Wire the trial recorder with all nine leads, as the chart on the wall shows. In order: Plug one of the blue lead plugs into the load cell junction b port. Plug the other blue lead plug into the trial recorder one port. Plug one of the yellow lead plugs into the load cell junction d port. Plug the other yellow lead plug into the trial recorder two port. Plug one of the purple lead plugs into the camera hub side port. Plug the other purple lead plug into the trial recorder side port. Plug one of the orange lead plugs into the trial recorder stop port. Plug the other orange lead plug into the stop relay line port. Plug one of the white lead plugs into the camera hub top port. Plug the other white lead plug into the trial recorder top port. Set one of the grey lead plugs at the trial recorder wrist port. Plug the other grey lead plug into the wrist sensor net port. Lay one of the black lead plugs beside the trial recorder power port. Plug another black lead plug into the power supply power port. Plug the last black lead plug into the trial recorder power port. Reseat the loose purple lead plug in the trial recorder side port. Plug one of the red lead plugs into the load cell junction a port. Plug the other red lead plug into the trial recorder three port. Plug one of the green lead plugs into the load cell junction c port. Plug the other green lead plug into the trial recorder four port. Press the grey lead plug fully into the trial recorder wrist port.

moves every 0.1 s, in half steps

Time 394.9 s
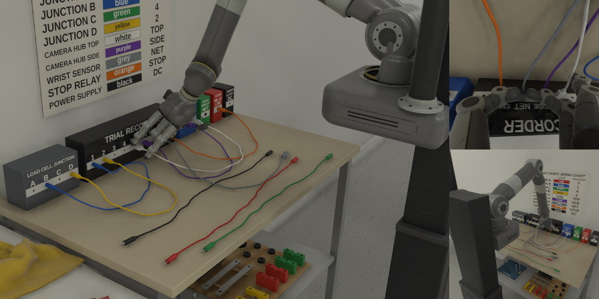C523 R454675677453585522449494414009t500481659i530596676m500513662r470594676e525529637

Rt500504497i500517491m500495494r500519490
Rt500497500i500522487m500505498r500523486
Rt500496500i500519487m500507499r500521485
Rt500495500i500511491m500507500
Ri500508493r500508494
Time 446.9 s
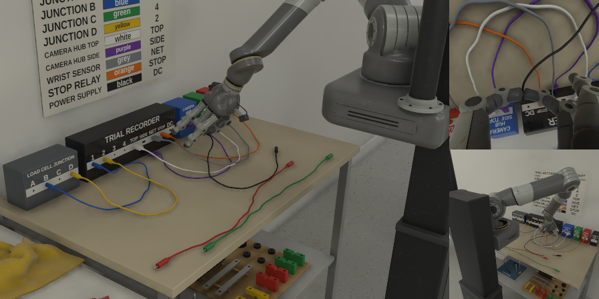C523 R486672681458589516434482427000t500485658i530595676m500508661r470604673e585539677

R434516552494484505500e455514497
R444512543e454512495
R461508534
R471508525501500502500
R474506519t500509495i500499501m500486491
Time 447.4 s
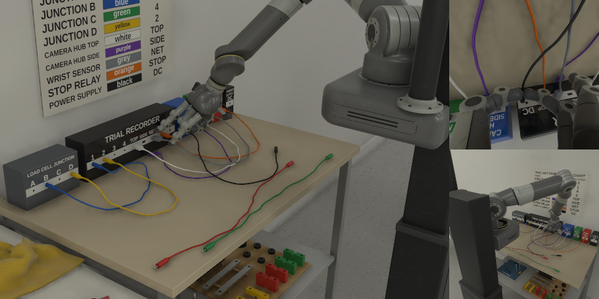C523 R473675690455589513438479425000t500485658i530595676m500508661r470604673e574543676

R482504516t500506497m500491494r500503498
R489502509t500505497m500492495
R497500503
hold
hold
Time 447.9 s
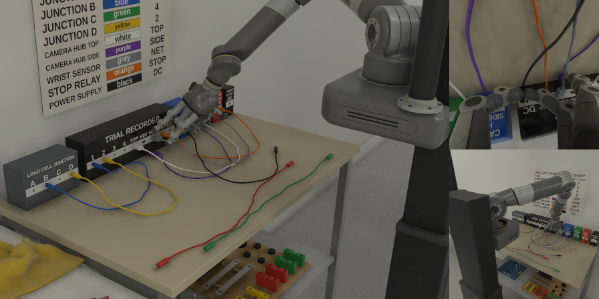C523 R471675692455588513438479425000t500485658i530594677m500508661r470604673e572545676

hold
hold
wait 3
R495502497500496497500
R490504495500494494500
R488506495500494494500
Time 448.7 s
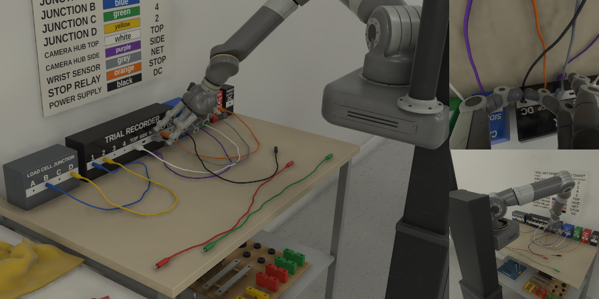C523 R470676691457589512439481423000t500485658i530594677m500508661r470604673e570545675

R489504496502494496500
R495502497
R499500498502498499500
hold
hold
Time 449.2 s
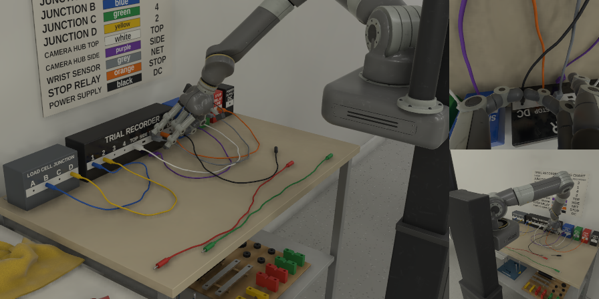C523 R469677691458590512441483421000t500485658i530594677m500508661r470604673e568546675

hold
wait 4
R498498501498500501500
R497498503
R498498504
R497498503
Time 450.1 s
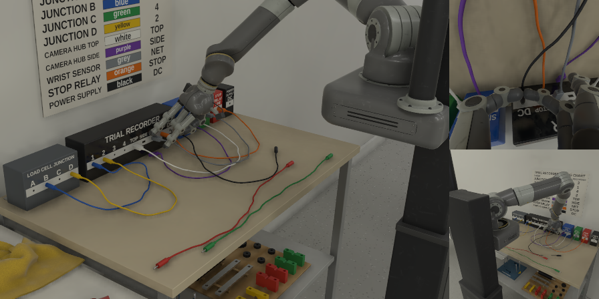C523 R468676691458590511441482421000t500486658i530594677m500508661r470604673e569546675

R496500501t500504498m500494497
R496502501t500505498m500492496
R495502504500498500500t500506497m500491495
R495500504500496500500t500507497m500490494
Rt500507496m500488493
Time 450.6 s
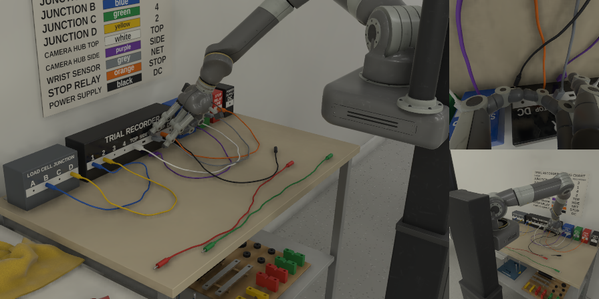C523 R467677692458590510442482420000t500488657i530594677m500506659r470604673e569547676

Rt500508496m500487492
Rt500505498i500494502m500492496r500499500
Rt500500499i500493503m500499499r500499501
R502498499t500499500i500503499r500505497
R507488496i500512495m500499499r500511493
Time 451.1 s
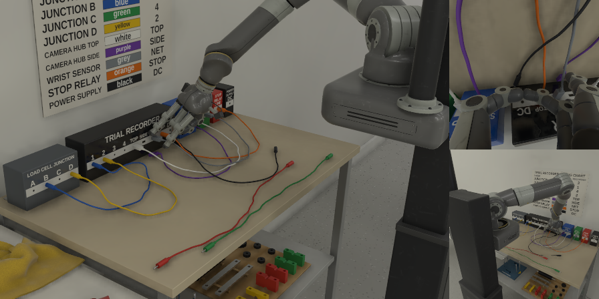C523 R467676692458590510443482420000t500487657i530590678m500507660r470601674e569547676

R516478494500502500500i500514493m500499499r500507495
R539466487502510499500t500498500i500514492m500503500r500505496
R561460482502518499500t500493500i500516490m500510500r500513490e518426481
R572470480503524497500t500490501i500519487m500514500r500515489e531440487
R573484484503528497500t500491500i500516488
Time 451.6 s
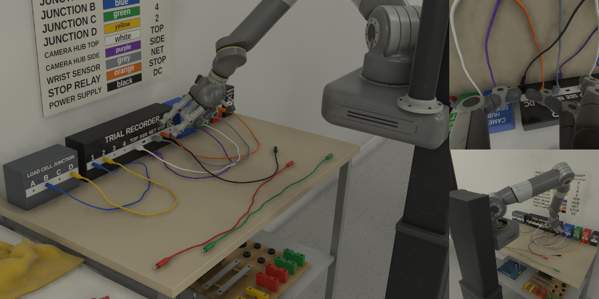C523 R480668689460590517433484427010t500481658i530615665m500515660r470614666e574533673

R576492487502532496500t500495500i500510492r500506495
R586496486502534496500r500505496
R595498484505538496500r500505495
R599502486505538496500
R600506487503538495500t500501500m500499500
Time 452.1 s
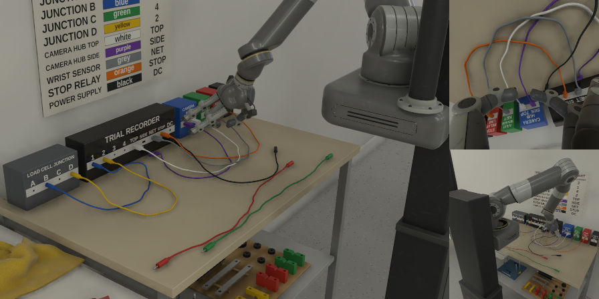C523 R504667685470590531413488453022t500476657i530625657m500521660r470623658e588529673

R597510487502540493500
R597514487502540493500e534506505
R599516489502540493500
R596520489502538493500
R589528489502536493500
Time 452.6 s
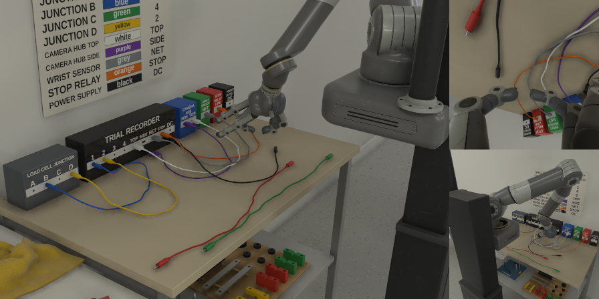C523 R529670683486591540402492485020t500477657i530625657m500520660r470624657e597530674

R574530491500532494500
R546528495500520497500
R524522498
hold
R502502499
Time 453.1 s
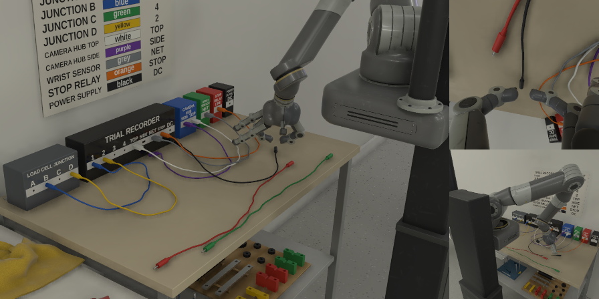C523 R543677681496591542400494504020t500477657i530625657m500520660r470624657e600535676

hold
hold
hold
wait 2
R501514504
R501528510
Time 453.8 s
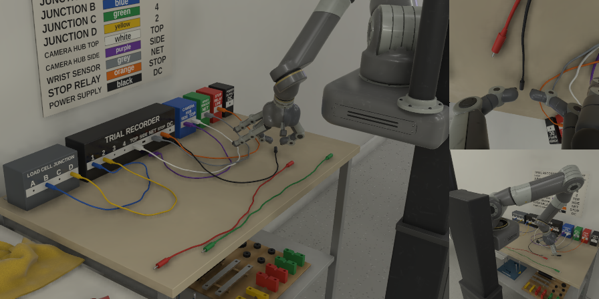C523 R543679682497591542400495504020t500477657i530625657m500520660r470624657e599536677

R501540510
R502544509
R501538504
R498524501
R500510500
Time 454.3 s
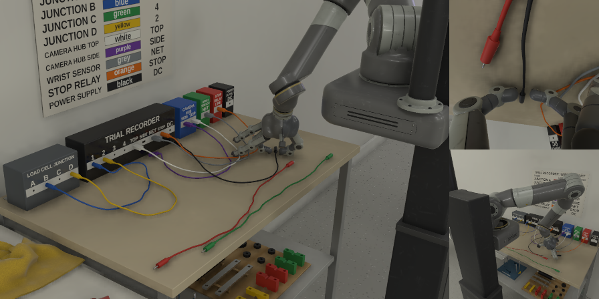C523 R543688684497591542400495504019t500477657i530626656m500520660r470624657e598545679

R502504499t500500501
hold
hold
Rt500499502i500498501
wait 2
Ri500498502
